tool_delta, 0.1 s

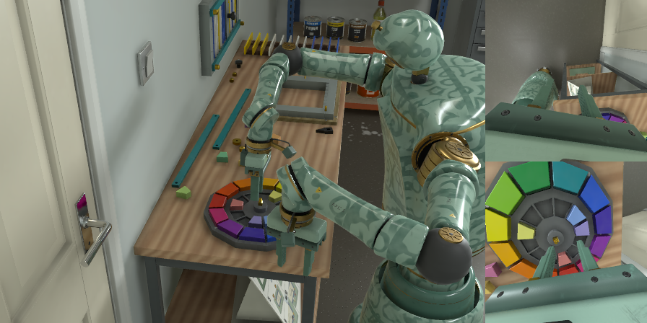R 32 888 1277, -4 99 -14, -22 -15 -96, 42. L 103 827 924, 0 100 0, -87 0 49, 48. Base. Camera 973, 0 53 85, 100 1 0

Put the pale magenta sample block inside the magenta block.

R489449488504500504500 L500500500500500500500
